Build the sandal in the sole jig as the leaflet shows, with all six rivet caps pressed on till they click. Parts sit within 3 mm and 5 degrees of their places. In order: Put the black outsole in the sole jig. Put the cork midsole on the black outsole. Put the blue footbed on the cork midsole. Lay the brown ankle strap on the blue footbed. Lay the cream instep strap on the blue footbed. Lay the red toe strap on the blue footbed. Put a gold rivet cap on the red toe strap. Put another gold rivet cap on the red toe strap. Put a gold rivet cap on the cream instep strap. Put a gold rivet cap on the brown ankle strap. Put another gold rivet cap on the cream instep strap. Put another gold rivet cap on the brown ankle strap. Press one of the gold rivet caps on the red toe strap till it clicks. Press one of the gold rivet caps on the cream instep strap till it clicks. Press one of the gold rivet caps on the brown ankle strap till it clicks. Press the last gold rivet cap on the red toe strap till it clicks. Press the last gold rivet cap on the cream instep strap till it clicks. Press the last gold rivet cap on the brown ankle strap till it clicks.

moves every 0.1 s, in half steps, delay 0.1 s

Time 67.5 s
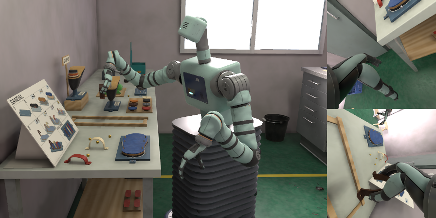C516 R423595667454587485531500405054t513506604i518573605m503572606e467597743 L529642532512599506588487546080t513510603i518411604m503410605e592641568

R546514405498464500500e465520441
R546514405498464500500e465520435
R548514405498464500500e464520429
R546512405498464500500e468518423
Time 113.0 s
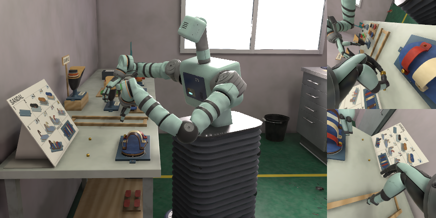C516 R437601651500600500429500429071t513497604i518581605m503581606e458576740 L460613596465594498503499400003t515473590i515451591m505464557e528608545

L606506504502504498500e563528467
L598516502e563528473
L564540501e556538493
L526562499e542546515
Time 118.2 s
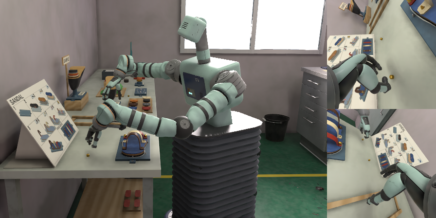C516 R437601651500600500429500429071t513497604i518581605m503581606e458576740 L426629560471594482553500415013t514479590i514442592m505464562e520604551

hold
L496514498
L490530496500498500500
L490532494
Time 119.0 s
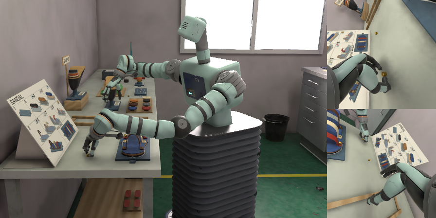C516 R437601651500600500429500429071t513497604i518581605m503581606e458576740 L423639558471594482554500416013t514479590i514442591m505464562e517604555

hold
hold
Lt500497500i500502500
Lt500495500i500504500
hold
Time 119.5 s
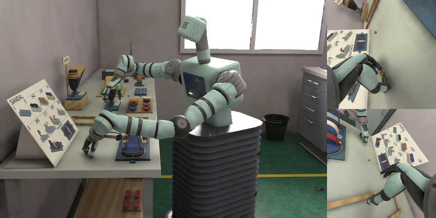C516 R437601652500600500429500429071t513497604i518581605m503581606e458576740 L423639558471594482554500416009t514476590i515445591m505464562e517604555

L504500498i500504501
Li500504501
Lt500499500i500504501
Lt500498500i500504501
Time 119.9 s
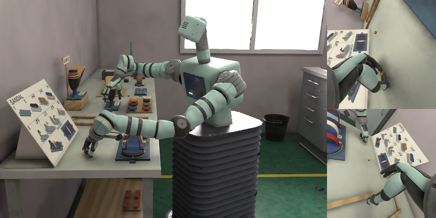C516 R437601652500600500429500429071t513497604i518581605m503581606e458576740 L423639558471594482554500416005t514474590i515448591m505464562e517604555

Lt500497500i500504501
Li500504501
Lt500501500i500501500
Lt500500499i500501499m500500498
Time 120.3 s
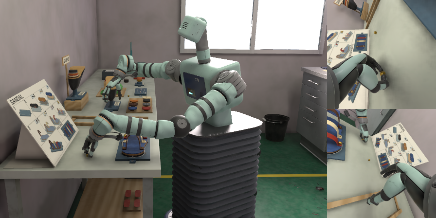C516 R437601652500600500429500429071t513497604i518581605m503581606e458576740 L423639558471594482554500416003t514473591i515451592m505464562e517604555

Lt501498499i501502499
L504498498i500502500m500500497
L504490498
L502480498
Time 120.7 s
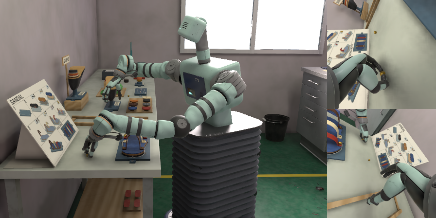C516 R437601651500600500429500429071t513497604i518581605m503581606e458576740 L423638558471594482554500416002t515473590i515451592m505464559e517604554

L502462500500500502500
L504448500i500503499m500499499
L504450500
L504458502
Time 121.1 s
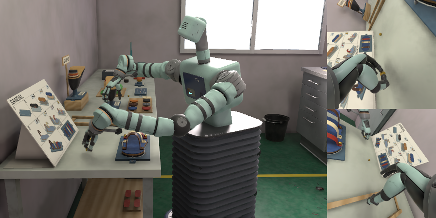C516 R437601651500600500429500429071t513497604i518581605m503581606e458576740 L423630558471594482554500416003t515473590i515452592m505463558e517601553

L504474500
hold
hold
L502496500
hold
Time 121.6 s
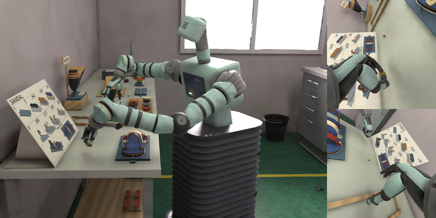C516 R437601651500600500429500429071t513497604i518581605m503581606e458576740 L423627558471594482554500416003t515473590i515452592m505463558e517600552

hold
hold
L516480502500506500500
L530462505500510500500
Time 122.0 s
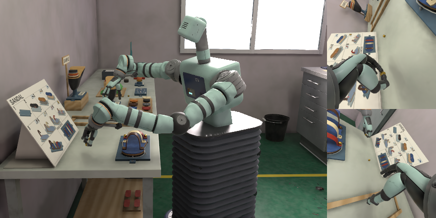C516 R437601652500600500429500429071t513497604i518581605m503581606e458576740 L424625558471594482552500415003t515473590i515452592m505463558e517600552

L548450513500516500500
L566444519500520500500
L581452526500522500500
L589466534502520498500
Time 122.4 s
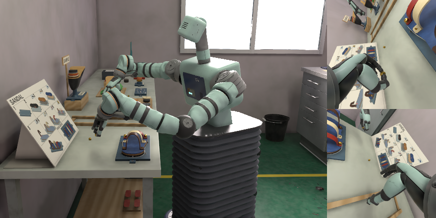C516 R437601651500600500429500429071t513497604i518581605m503581606e458576740 L439614563467593486539500408003t515473590i515452592m505463558e524602545

L593482538502518498500e547528475
L593494540502516498500
L593498542502516498500
L595498544502516498500
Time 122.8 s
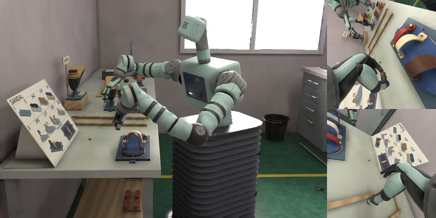C516 R437601651500600500429500429071t513497604i518581605m503581606e458576740 L459613572466594490528500404003t515473590i515452592m505463558e536608539

L595498542502516498500e550518479
L591500540502518498500e546518485
L581510540500520498500e542518491
L567524537500524498500e536522499
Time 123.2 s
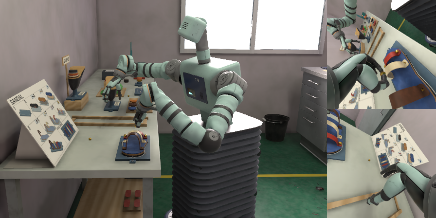C516 R437601651500600500429500429071t513497604i518581605m503581606e458576740 L476614580465594494517500401003t515473590i515452592m505463558e547612535

L537542525502524498500e522530514
L508554514502522498500e509536524
L496550506500514498500
L498538502500506500500
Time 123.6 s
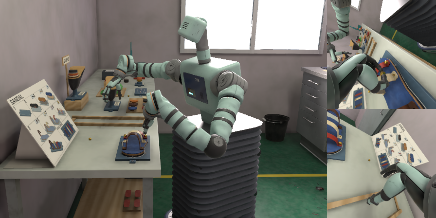C516 R437601651500600500429500429071t513497604i518581605m503581606e458576740 L479625584466594499502500400003t515473590i515452592m505463558e550619539

L502518500
L504504500
hold
hold
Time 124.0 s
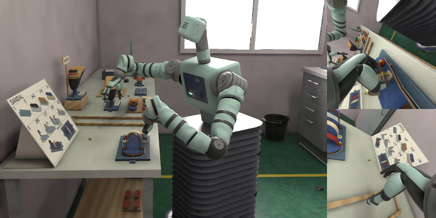C516 R437601651500600500429500429071t513497604i518581605m503581606e458576740 L479628584466594500501500400003t515473590i515452592m505463558e552621540

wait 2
L500502500
L500508500
L500512498
L500512498
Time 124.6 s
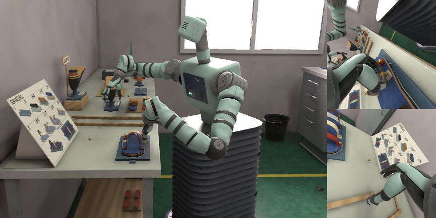C516 R437601651500600500429500429071t513497604i518581605m503581606e458576740 L479630584466594500501500400003t515473590i515452592m505463558e552622540

L502506500
Lt499499500
Lt500499500i500501500
Lt500501500i500499500
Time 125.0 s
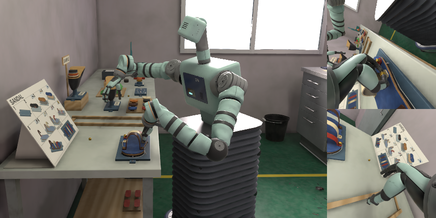C516 R437601651500600500429500429071t513497604i518581605m503581606e458576740 L479631584466594500501500400003t515473591i515452592m505463558e552622541

Lt500502500i500498500
Lt500502500i500498500
Lt500503500i500497500
Lt500505500i499494499m500500501
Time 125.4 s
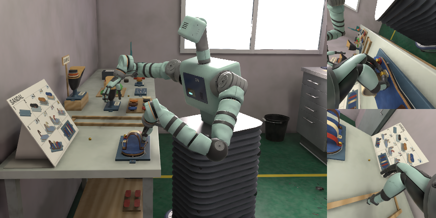C516 R437601651500600500429500429071t513497604i518581605m503581606e458576740 L479631584466594500501500400006t515475591i515449592m505463558e552622541

Lt500503500i499495500m500500503
Lt500501500
Lm500500503
hold
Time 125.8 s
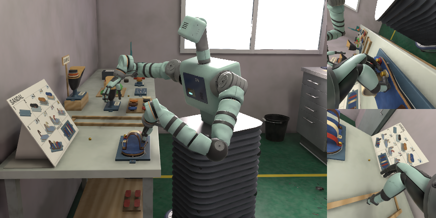C516 R437601651500600500429500429071t513497604i518581605m503581606e458576740 L479631584466594500501500400011t515477591i514444592m505463561e552622541

hold
Lm500500501
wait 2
Rm500499500
Rt500498500i498502500m500489498
Rt500495500i497505500m501466484
Rt500493499i496507499m501461469
Rt500494499m502471461
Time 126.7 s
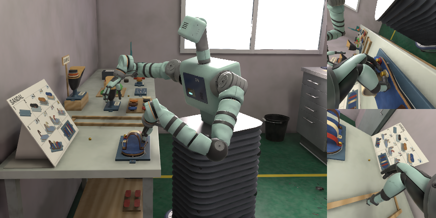C516 R437601651500600500429500429065t512494604i516585605m504557597e458576740 L479631584466594500501500400011t515477590i514444592m505463562e552622541

hold
hold
Ri499501500m500499496
hold
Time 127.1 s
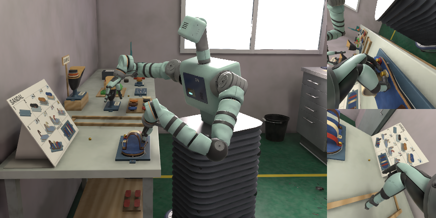C516 R437601651500600500429500429061t512489603i513588604m505537563e458576740 L479631584466594500501500400011t515477590i514444592m505463562e552622541

R502498506500496500500t500505501i499495501 L506488500
R500500516500490498500t501509500i500489497 L512470502
R497502526500482498500t500512496i500485490e521512524 L524458505
R493504532498474498500t500513489i500487487 L538456511
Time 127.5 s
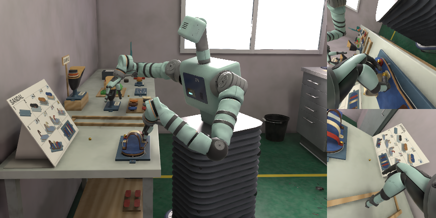C516 R437601655501600500435500424045t513498603i513576601m505537563e461577744 L482626584465594500501500400011t515477590i514444592m505463562e553619538

R487508526498468498500t499512487i500490490 L552466519e516490484
R482514510498466498500t500511490i501490495 L565482531500500498500e528504491
R476522485498466498500t501511495i501490499 L563494531e530508495
R469528453500466498500t501510499i500495500 L551498525
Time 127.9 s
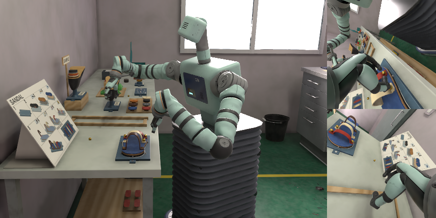C516 R433604657503600498453500412026t513512591i513564591m505537563e463584744 L493621589465594499501500400011t515477590i514444592m505463562e558619535

R463534431500468498500t501504500i501495500 L532500515
R462536419500468498500t500501500
R462536415500468500500
R462536415498468500500t500501500i500499500
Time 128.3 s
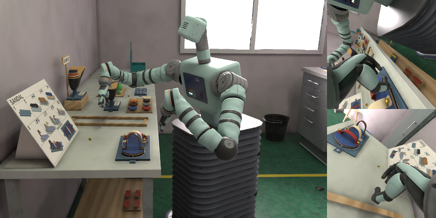C516 R423614640506600500480501402017t514518591i514558592m505537563e454594725 L498621592466594499501500400011t515477590i514444592m505463562e560619535

R466534415498468500500t500500499i500499500
R468530415500468500500t500501499i500498499m500500498e482520384
R472524415500468498500t500501500i500499500m500500499
R482516416500466498500t500502500i500499500m500500499
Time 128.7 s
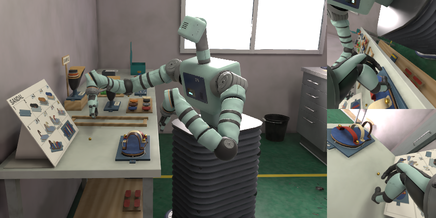C516 R416621624508600501502500400016t514518590i514557591m505537562e449597701 L498621592466594499501500400011t515477590i514444592m505463562e560619535

R492512422500468500500i500499500m500500498
R498510428500470500500i500501500m500500501
R503514446500478500500
R505522472500488502500
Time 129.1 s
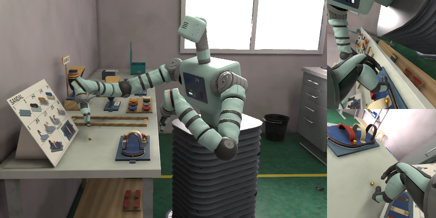C516 R414624607511599503526500403014t514520590i514557591m505537561e449593680 L498622592466594499501500400011t515477590i514444592m505463562e560619535

R504520492
R502508500498498502500
R502500502
hold
